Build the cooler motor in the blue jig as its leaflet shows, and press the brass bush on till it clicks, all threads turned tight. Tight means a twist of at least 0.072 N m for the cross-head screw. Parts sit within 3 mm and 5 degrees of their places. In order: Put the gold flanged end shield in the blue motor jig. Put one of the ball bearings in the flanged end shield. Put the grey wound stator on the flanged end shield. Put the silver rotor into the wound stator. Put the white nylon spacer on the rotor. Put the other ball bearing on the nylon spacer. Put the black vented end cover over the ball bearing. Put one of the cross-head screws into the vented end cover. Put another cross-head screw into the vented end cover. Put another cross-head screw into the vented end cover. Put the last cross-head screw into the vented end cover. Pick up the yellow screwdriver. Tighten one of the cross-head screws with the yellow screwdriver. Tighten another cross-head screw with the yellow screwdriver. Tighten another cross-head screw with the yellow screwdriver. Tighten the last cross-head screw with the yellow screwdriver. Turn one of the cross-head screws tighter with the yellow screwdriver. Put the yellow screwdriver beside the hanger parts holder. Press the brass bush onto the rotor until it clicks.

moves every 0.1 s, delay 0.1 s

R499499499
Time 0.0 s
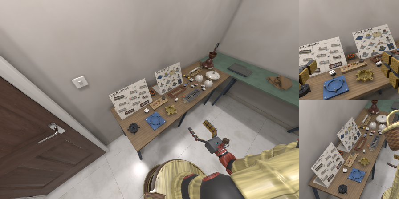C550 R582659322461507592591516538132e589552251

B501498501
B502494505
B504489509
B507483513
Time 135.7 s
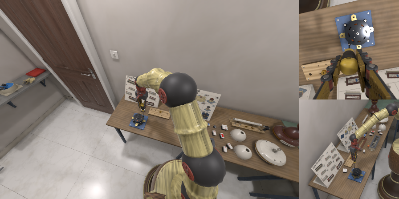C550 R486681379499600499406499535031e522554297

R501497500500443500500
R501498500500443500500
R501498500500443501500
R501498500500443501500
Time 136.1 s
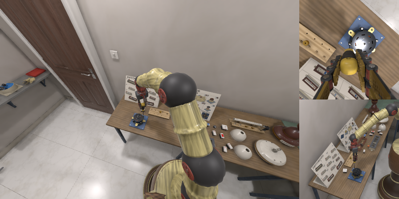C550 R486681379500600499413500451031e522554297

R501498500500443500500
R500498499501443500500
R500498499501443501500
R500498499500443501500
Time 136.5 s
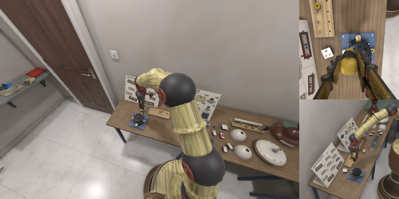C550 R486681380500600499470499405031e522554297

R500498499500444500500
R500498499500447500500
R500500499500467500500
R500502499501489500500
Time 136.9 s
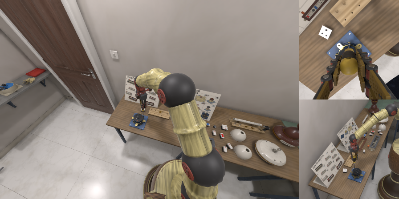C550 R486681380501600500560499420031e522555297

hold
R501500499500500501500
hold
hold
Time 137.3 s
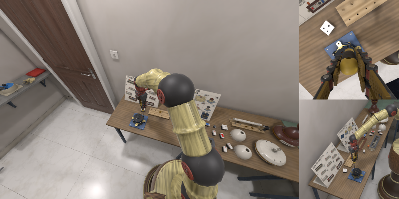C550 R486681380501600500568499427031e521555298

R501500498501525500500
R501500498501549500500
R502500498501557500500
R502500499500558501500
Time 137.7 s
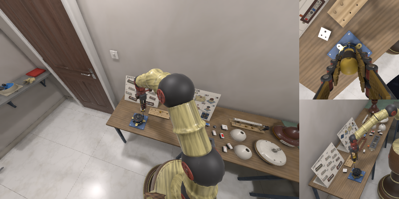C550 R486681380501600500538499408031e521555298

R502500499500559501500
R502500498501559500500
R502500497501559500500
R502500498501559500500
